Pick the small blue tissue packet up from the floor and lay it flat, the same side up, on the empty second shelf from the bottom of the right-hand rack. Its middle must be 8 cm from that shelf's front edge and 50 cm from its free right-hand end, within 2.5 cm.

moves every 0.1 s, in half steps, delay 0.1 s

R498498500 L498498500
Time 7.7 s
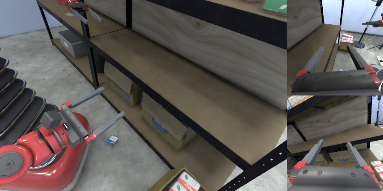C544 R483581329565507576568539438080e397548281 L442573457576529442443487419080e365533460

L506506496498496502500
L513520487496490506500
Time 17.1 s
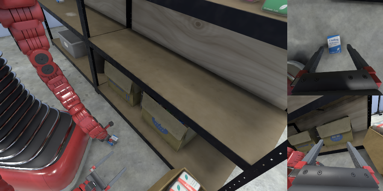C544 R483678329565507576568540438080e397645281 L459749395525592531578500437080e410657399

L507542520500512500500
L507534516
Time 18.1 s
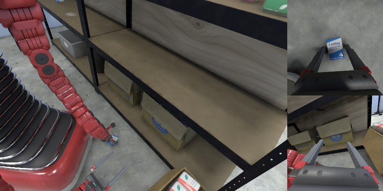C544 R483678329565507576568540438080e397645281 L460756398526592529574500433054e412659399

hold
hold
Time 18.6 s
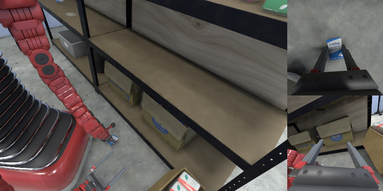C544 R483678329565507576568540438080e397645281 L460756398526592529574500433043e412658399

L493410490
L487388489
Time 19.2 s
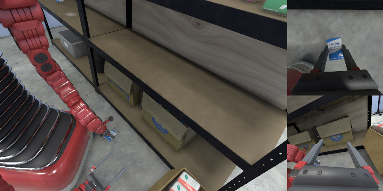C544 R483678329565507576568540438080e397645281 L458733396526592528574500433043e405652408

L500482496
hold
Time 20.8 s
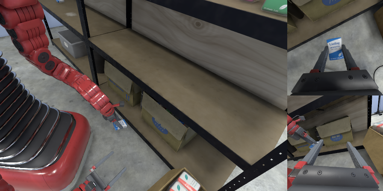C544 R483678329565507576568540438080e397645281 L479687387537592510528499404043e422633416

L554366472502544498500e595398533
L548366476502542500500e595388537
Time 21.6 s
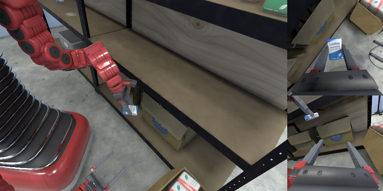C544 R483678329565507576568540438080e397645281 L494647380539592495487500401043e447601425

Re500500500 L546362497495526492500e542406521
L552364504493520488500e538416519
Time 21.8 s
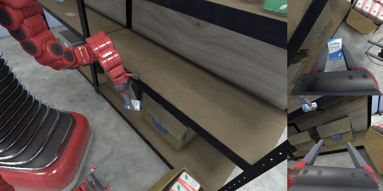C544 R483678329565507576568540438080e397645281 L498636379540591490478499402043e451593427

L563372513493514488500
L578388528491508487500
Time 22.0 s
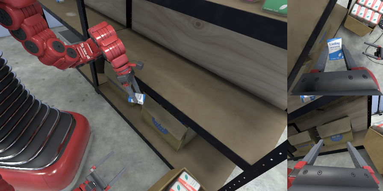C544 R483678329565507576568540438080e397645281 L503622380543589486472498404043e456582429

L594410547493498486500
L603440565495490490500e524488504
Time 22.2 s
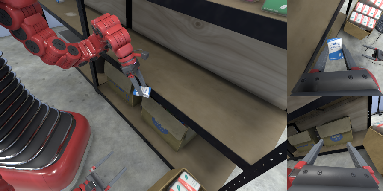C544 R483678329565507576568540438080e397645281 L508616382545588483471497404043e457580430

L608470576498480494500e529504490
L604506585502472500500e534522473
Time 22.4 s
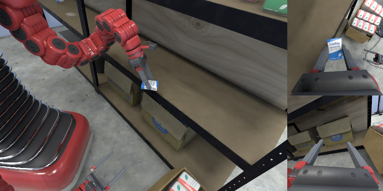C544 R483678329565507576568540438080e397645281 L517611387547587483473496404043e459578431

L592536585504468506500e533528463
L574554579507468512500e531532458
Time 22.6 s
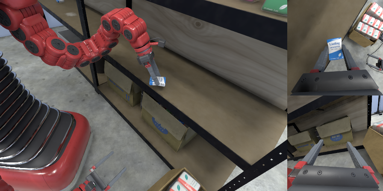C544 R483678329565507576568540438080e397645281 L527612395547587488483496402043e463580428

L553558566509472513500
L532550550509476513500
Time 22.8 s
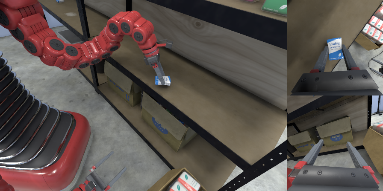C544 R483678329565507576568539438080e397645281 L533617401545589493491497400043e466582425

L516540533507480512500
L508526522507486508500
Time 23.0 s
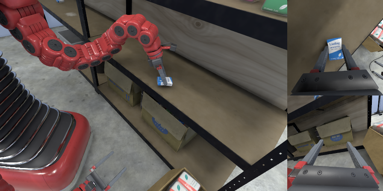C544 R483678329565507576568539438080e397645281 L534620404542591496495498400043e467583423

L503518514
L500508506502496502500
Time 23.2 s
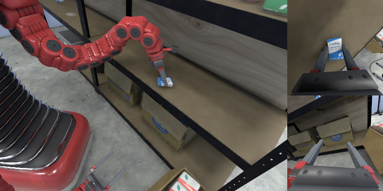C544 R483678329565507576568540438080e397645281 L535622405540592499499499400043e468583420

hold
hold
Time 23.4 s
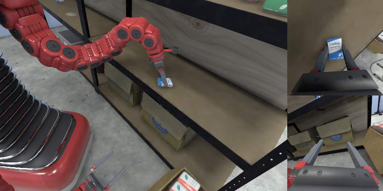C544 R483678329565507576568540438080e397645281 L535623406539592500500500400043e468584420

hold
L498498500500500500537
hold
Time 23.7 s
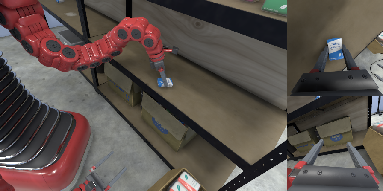C544 R483678329565507576568540438080e397645281 L535623406539592500500500400043e468584420

hold
hold
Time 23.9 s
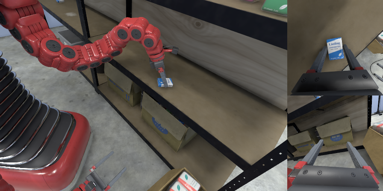C544 R483678329565507576568540438080e397645281 L535623406539592500500500400062e468584420

hold
hold
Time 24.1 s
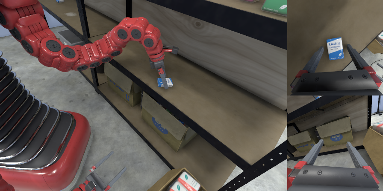C544 R483678329565507576568540438080e397645281 L535623406539592500500500400080e468584420

L500490500500500496500
L502470500501500490500
L504448498501500484500
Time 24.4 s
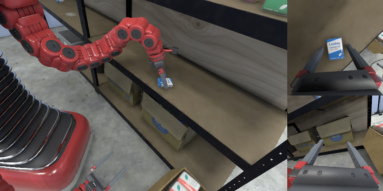C544 R483678329565507576568540438080e397645281 L535623406540592500500500400080e468584420

L504430496500500476500
L504430478498504476500
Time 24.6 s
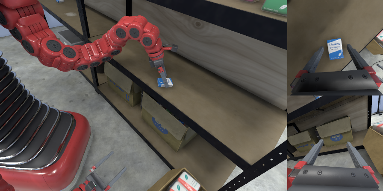C544 R483678329565507576568540438080e397645281 L535619405543590500500500400080e467583421

L504444440495514480500
L495464402493522488500
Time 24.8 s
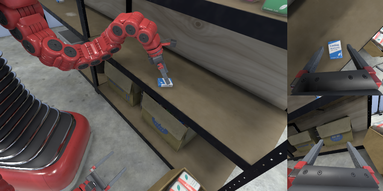C544 R483678329565507576568540438080e397645281 L536613404550587500500500400080e466581423

L473476382493530492500
L455478383496532494500
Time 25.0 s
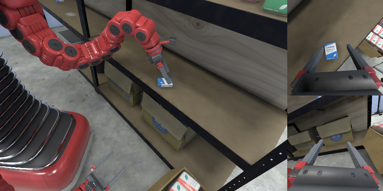C544 R483678329565507576568540438080e397645281 L536610398553585496495499400080e466580422

L449480403496530496500
L457482429496524498500
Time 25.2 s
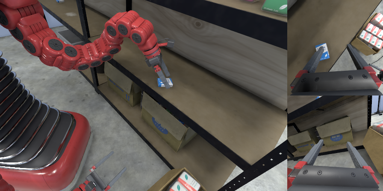C544 R483678329565507576568540438080e397645281 L532608386554583489484498401080e466581419

L473488460
hold
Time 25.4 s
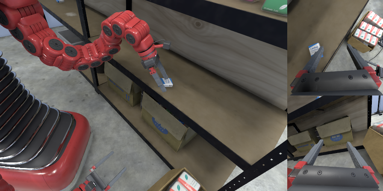C544 R483678329565507576568540438080e397645281 L528607380554583485477497403080e466580418

hold
hold
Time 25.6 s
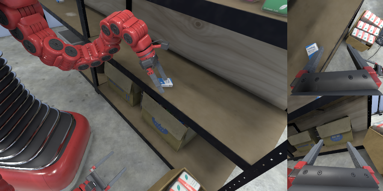C544 R483678329565507576568540438080e397645281 L528606379554583484476497403080e466580418

L498498500
hold
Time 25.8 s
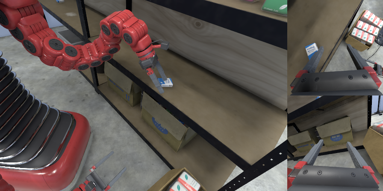C544 R483678329565507576568540438080e397645281 L528606379553583483476496403080e466580419

hold
hold
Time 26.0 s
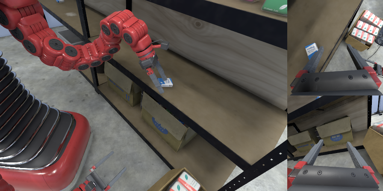C544 R483678329565507576568540438080e397645281 L528607379553583483476496403080e466580419

hold
hold
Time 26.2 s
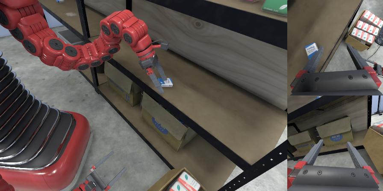C544 R483678329565507576568540438080e397645281 L528607379553583483476496403080e466580419

hold
hold
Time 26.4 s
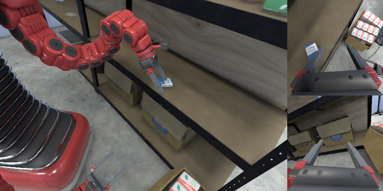C544 R483678329565507576568540438080e397645281 L528607379553583483476496403080e466580419

done
